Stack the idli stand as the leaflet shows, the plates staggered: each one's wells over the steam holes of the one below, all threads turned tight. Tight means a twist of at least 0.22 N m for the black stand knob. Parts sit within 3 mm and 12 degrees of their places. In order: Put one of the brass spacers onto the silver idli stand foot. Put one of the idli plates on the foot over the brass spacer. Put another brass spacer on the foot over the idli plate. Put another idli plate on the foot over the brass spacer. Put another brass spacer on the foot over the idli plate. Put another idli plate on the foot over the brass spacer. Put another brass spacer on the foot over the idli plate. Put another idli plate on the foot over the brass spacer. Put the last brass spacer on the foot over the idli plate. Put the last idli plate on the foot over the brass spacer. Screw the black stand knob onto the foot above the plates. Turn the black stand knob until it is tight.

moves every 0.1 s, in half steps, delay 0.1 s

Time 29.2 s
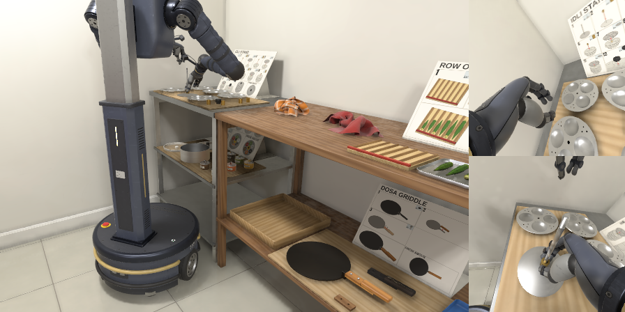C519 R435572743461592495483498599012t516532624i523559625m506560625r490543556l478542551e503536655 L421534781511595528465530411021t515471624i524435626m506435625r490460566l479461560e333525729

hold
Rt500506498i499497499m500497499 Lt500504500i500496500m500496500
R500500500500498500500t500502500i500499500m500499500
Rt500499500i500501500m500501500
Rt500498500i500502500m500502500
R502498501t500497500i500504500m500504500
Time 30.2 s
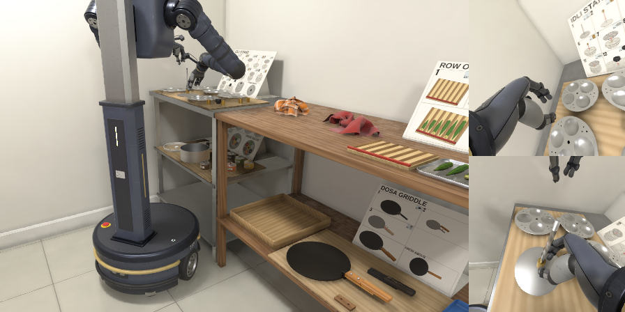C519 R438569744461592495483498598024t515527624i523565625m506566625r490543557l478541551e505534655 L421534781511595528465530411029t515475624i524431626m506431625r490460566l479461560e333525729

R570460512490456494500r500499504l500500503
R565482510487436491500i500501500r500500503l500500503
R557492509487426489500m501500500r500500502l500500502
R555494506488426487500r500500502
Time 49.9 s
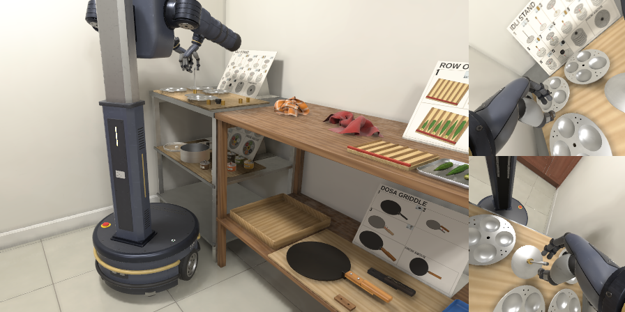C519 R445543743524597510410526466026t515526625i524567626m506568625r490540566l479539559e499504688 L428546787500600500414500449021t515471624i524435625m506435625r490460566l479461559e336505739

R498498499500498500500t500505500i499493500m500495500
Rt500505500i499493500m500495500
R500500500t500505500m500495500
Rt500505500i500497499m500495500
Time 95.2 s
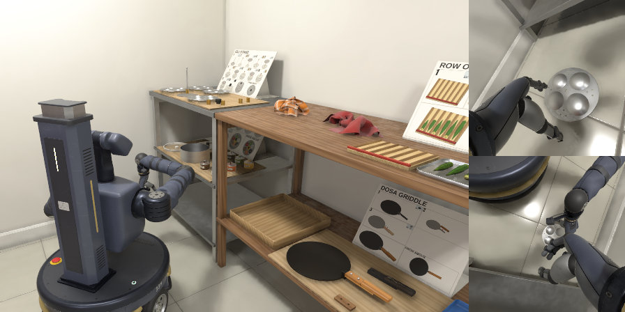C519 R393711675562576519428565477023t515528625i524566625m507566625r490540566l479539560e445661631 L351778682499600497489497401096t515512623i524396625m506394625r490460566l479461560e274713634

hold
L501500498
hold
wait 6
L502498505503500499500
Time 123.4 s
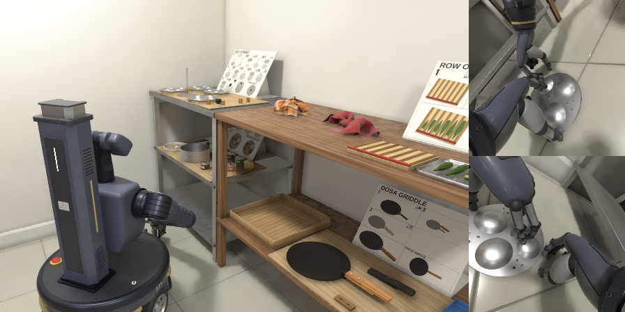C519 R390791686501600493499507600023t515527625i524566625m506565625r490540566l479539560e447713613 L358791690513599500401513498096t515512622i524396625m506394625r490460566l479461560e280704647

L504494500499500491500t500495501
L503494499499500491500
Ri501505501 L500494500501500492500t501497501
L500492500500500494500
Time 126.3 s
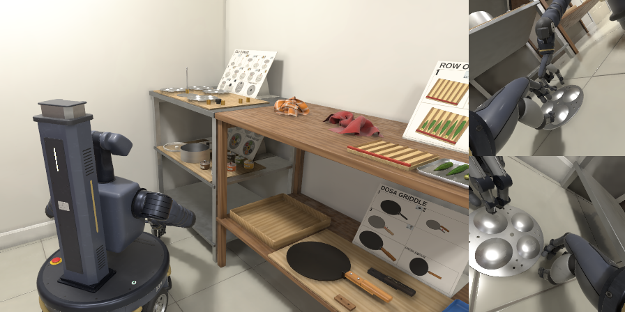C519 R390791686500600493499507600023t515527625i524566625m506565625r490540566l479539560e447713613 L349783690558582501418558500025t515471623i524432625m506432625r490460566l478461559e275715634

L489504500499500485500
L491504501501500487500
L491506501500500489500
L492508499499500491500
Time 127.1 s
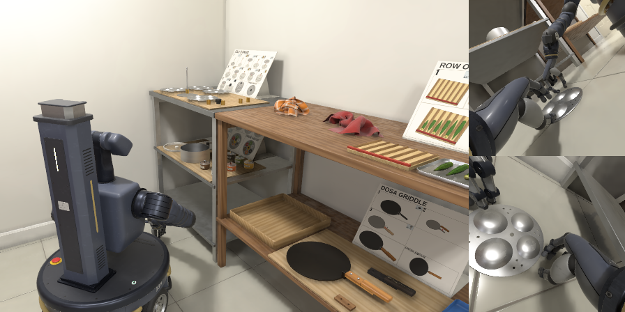C519 R390791686500600493499507600023t515527625i524566625m506565625r490540566l479539560e447713613 L346785690570571500429570500031t515476625i524430626m506430626r490460566l478461560e282720634

L496512500
L498510499
Ri501504500 L500506500
L500504500
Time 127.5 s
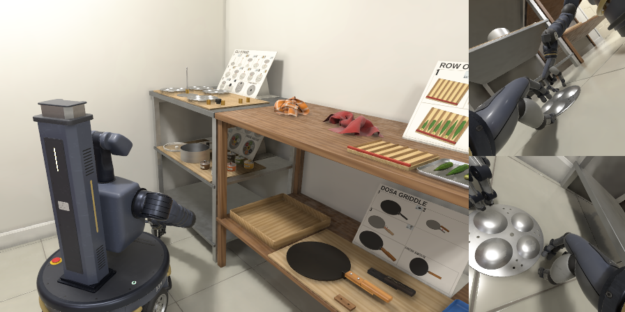C519 R390791686500600493499507600023t515527625i524566625m506565625r490540566l479539560e447713613 L345788690571570500430571500031t515476625i524430626m506430626r490460566l478461560e286721635

hold
Ri501504501 L500502500
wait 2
Ri501503501
hold
Ri501503502 Lt499501500
L501502498t499502500
hold
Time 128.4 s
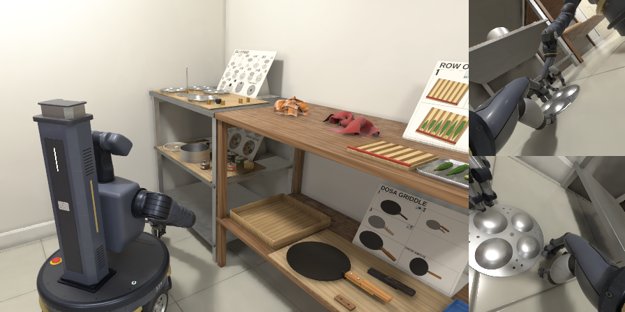C519 R390791686500600493499507600023t515527625i524566626m506565625r490540566l479539560e447713613 L345788690571571500429571500031t515475624i524430626m506430626r490460566l478461560e286721635

hold
L506502500501500498500t500502500
L511500500
Ri501504500 L513500501499500497500
L511500500t500502500
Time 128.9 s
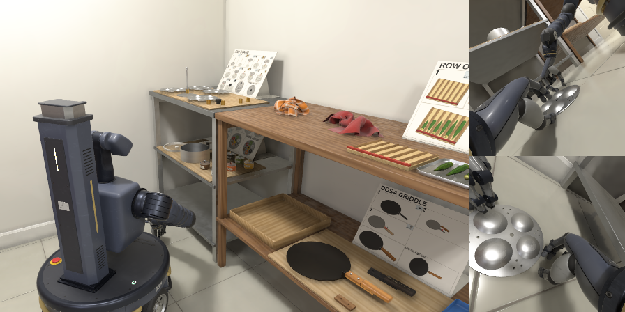C519 R390791686500600493499507600023t515527625i524565626m506565625r490540566l479539560e447713613 L346788690571570500430571500031t515476624i524430626m506430626r490460566l478461560e287722635

L511500500
L511502500t500501500
hold
L510504497501500498500t500499500
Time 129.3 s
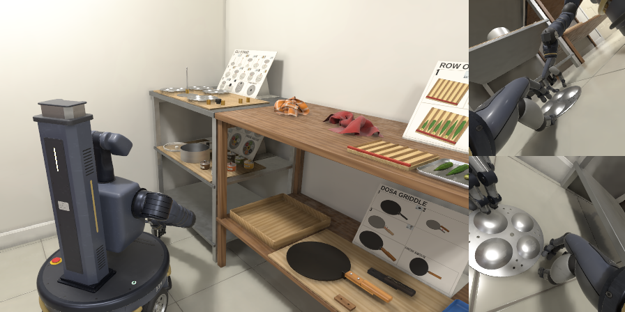C519 R390791686501600493499507600023t515527625i524566625m506565625r490540566l479539560e447713613 L347788690571570500430571499033t515478624i524430626m506430626r490460566l478461560e287722635

L508504497
hold
Lt500498501
L509502499
L509500499500500500500t500497501
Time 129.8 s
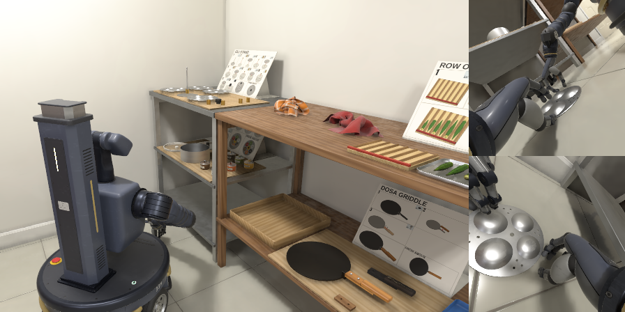C519 R390791686501600493499507600023t515527625i524566625m506565625r490540566l479539560e447713613 L347788690571570500430571500033t515478624i524430626m506430626r490460566l478461560e287722635

L510500497t500497500
Ri501503501 L510498497500500500500
L509496499499500502500t501496499
L509494499499502502500t501494499
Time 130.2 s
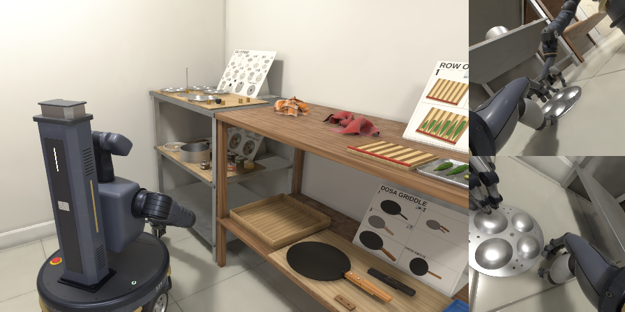C519 R390791686501600493499507600023t515527625i524566625m506565625r490540566l479539560e447713613 L348787690570571500429570499035t514480625i524430626m506430626r490460566l478461560e285721634

L507492498501502503500t501493499
L507488498500500504500t501492499
L509486499500500504500t501491499
L509486499500500504500t501490498
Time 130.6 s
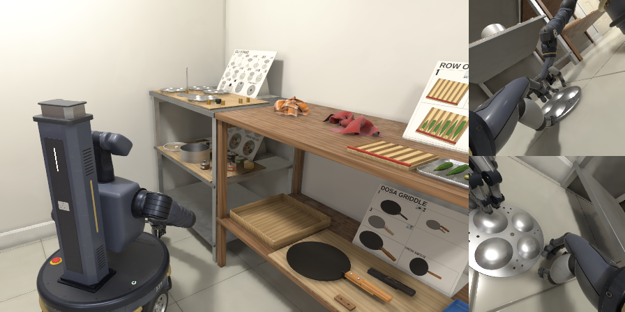C519 R390791686501600493499507600023t515527625i524566625m506565625r490540566l479539560e447713613 L348786690567574500426567500036t514481625i524430626m506430626r490460566l478461560e282720634

Lt501489498
Lt501488498
Ri501503501
L506498500t501488498
hold
L509492499499500502500t502488498
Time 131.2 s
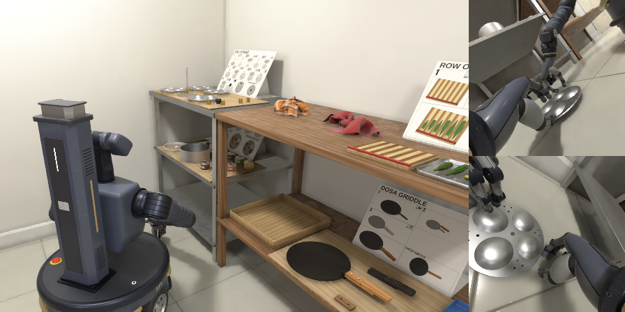C519 R390791686501600493499507600023t515527625i524566625m506565625r490540566l479539560e447713613 L348784690565576500424565500034t515479625i524430626m506430626r490460566l478461560e279718633

L511486500500500506500t502487497
L513482501500502506500
L515480499499502508500
L516478498500500511500
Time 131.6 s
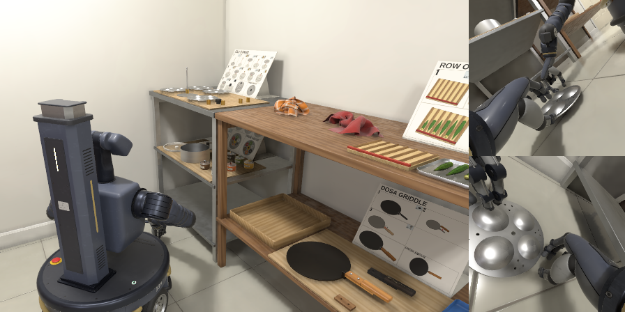C519 R390791686501600493499507600023t515527625i523566625m506565625r490540566l479539560e447713613 L349782690561579500421561500032t515477624i524430626m506430626r490460566l478461560e276716633

R494504498499498502500 L518476498500500511500t501489498
L522474500499500513500
L522472498499500513500
Ri502504501 L524472499499500513500
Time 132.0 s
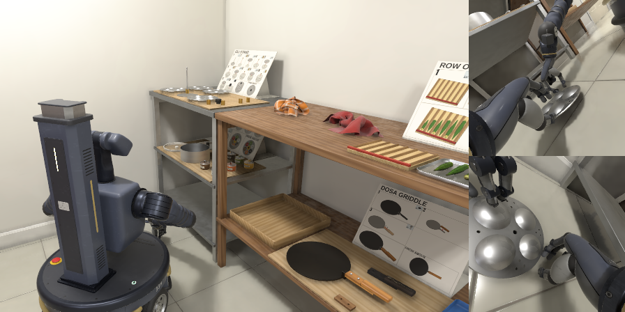C519 R390791686500600494499506600022t515527625i523565625m506565625r490540566l479539560e447713613 L351778690552585500415552499032t515476624i524430626m506430626r490460566l478461560e271710635

L526472499501500515500
L529472498500502517500
L529474498498502516500
L531474497498500516500
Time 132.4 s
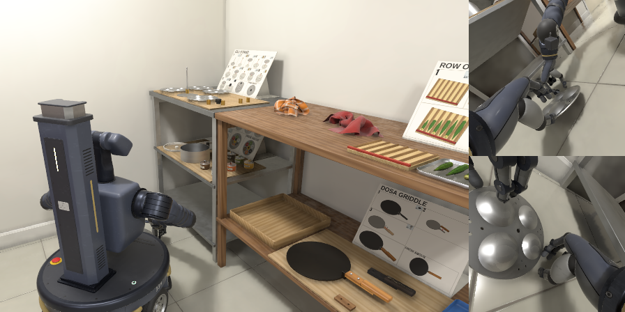C519 R391791686500600494499506600023t515527625i523565625m506565625r490540566l479539560e447713613 L354772690541591500409541500032t515477624i524430626m506430626r490460566l478461560e268703638

L531476497500500517500
R495504496i502504501 L533476498500500517500
L535478498500500517500
L535480498501502515500
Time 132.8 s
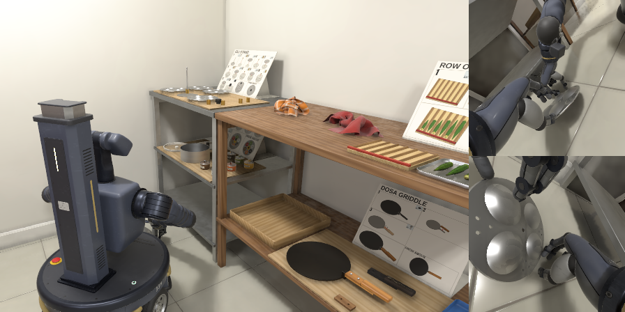C519 R391791686500600494499506600023t515527625i524566625m506565625r490540566l479539560e447713613 L358766690527596500404527499032t515477624i524430626m506430626r490460566l478461560e269695644

Ri502504501 L534484496499502515500t501488498
L534486494498500516500
L534488496499500515500
R494504498 L531490497499502513500t501487498
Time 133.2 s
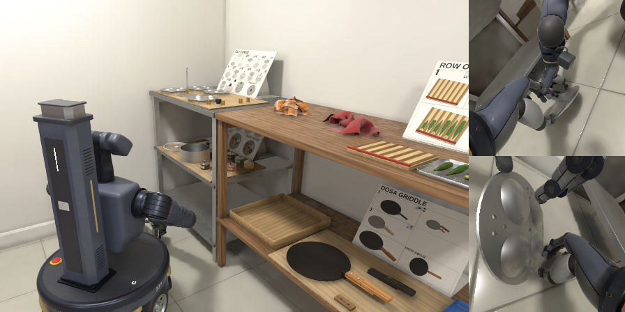C519 R391791686500600494499506600023t515527625i524566625m506565625r490540566l479539560e447713613 L364761690513599500401513499032t515477624i524430626m506430626r490460566l478461560e273690650

L529494496499500513500
L527496496498500510500
R495504496 L525498497498500510500
L523500496499500508500
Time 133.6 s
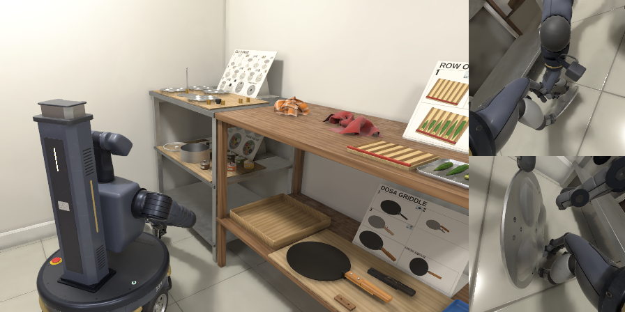C519 R391791686500600494499506600023t515527625i524566625m506565625r490540566l479539560e447713613 L369758690503600500400503499032t514477625i524430626m506430626r490460566l478461560e278687655

L520502497500500506500
R496504499 L512506496t502487497
hold
Lt503486497
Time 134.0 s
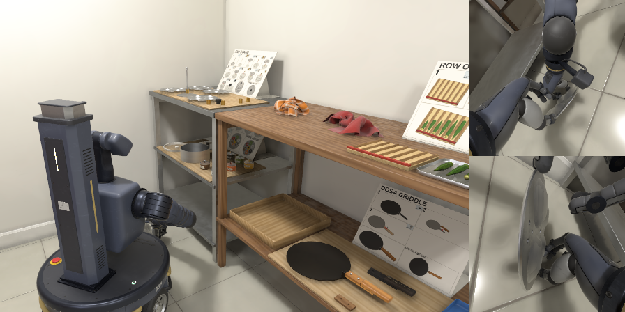C519 R391791686500600494499506600023t515527625i524566626m506565625r490540566l479539560e447713613 L372756690496600500400496499032t514477625i524430626m506430626r490460566l478461560e282685657

hold
hold
L510506497498502499500
L514502497
R497502497e500494504 L517502496500500500500
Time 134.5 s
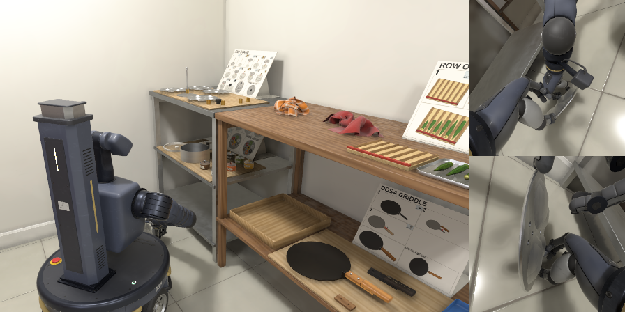C519 R391791686500600494499506600023t515527625i524566626m506565625r490540566l479539560e447713613 L372756690496600500400496500031t515476624i524430626m506430626r490460566l478461560e283685658

R499502497i501504501 L519502496499500502500t502488497
Ri501503500 L521502495
R500502500 L520502497499500502500t502489498
R501500498i500502500 L523504496t502490498
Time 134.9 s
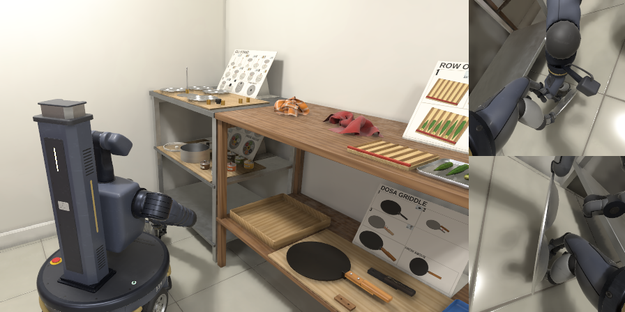C519 R391791686500600494499506600023t515527625i524567626m506565625r490540566l479539560e448712614 L375754690493600500400493499029t515474624i524430626m506430626r490460566l478461560e286684659

R501500498 L523504496499500502500t502491498
R502500501 L519506496
R504500501i500500501 L514506497t502492499
R504500500i500499500 L510510497498500499500
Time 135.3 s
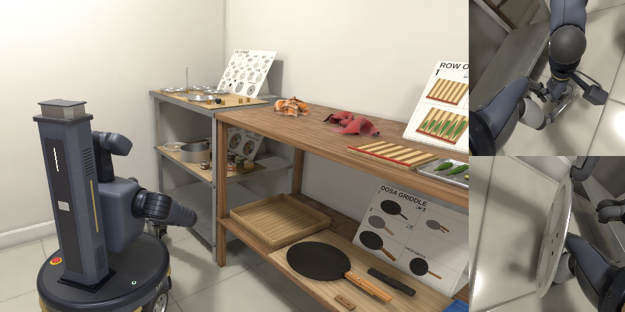C519 R392791686500600493499507600024t515527625i524568626m506565625r490540566l479539560e448712613 L379753690491600501400491499029t515473624i524430626m506430626r490460566l478461560e289683661

R504500500 L506510496t501494499
Ri500498499 Lt501494499
Lt501495499
Ri500499500
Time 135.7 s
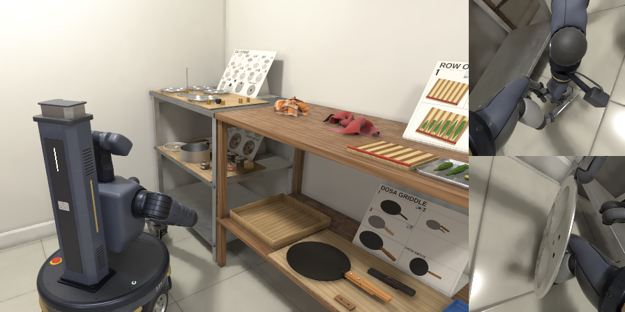C519 R392791686500600493498507600023t515528624i524566625m506565625r490540566l479539560e449712613 L381752690491600500400491499029t515473624i524430626m506430626r490460566l478461560e291683662

Lt501496500
Lt501496500
Lt501496500
R501502498 Lt501495499
hold
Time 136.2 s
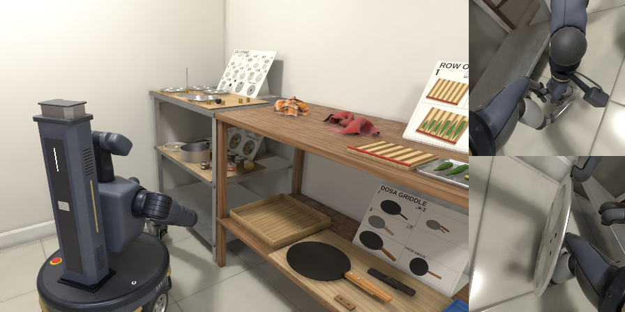C519 R393791686500600493498507600023t515528624i524566626m506565625r490540566l479539560e449712613 L381752690491600500400491499032t515476625i524430626m506430626r490460566l478461560e291683662

hold
R500502500 L501510498
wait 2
R506496496
R514492491
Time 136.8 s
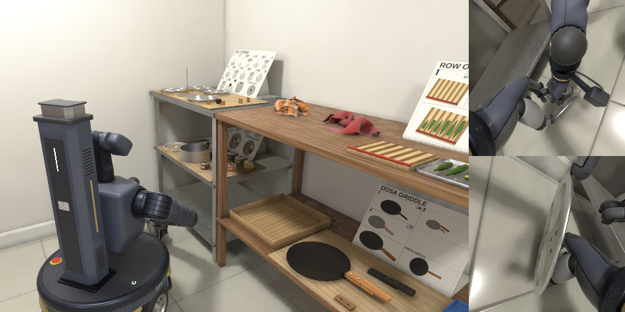C519 R393791685500600493498507600023t515528624i524566626m506565625r490540566l479539560e449712613 L381752690491600500400491499032t515477625i524430626m506430626r490460566l478461560e291683662

R522488487
R524486483
R525482473503504499500
R527478459506506500500
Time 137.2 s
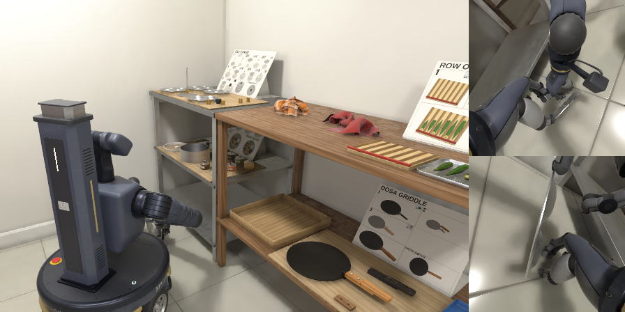C519 R397788682500600494499506600023t515528624i524566626m506565625r490540566l479539560e455711611 L381752690491600500400491499032t515477625i524430626m506430626r490460566l478461560e291683662

R532474446508508501500e560498465 L505510498499502504500
R539470438509510499500 L511510500499500508500
R540468434509512499500 L515510499499500513500
R538470435509512499500 L519510501499500515500
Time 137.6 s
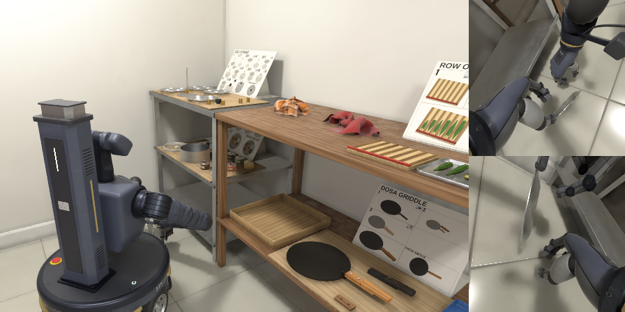C519 R405781670500600501506499600023t515528624i524566626m506565625r490540566l479539560e468711604 L382752690486599500401486499032t515477625i524430626m506430626r490460566l478461560e293683663

R533474442507510498500 L523510502500500517500
R528478455505508498500e536494469 L523510500498500521500
R516488474503504499500 L525510501500500523500
L526512504500500523500t502492499
